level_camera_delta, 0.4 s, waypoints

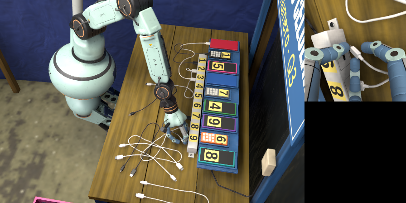R 113 1210 748, 31 86 -41, -43 51 74, 23, tips 0 -19 147, 17 10 147, -17 9 146. Base. Camera 1232, -1 78 62, 100 1 0

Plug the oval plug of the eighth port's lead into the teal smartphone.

R493499492495498523501t500500500i500500500m500500500 B500500500
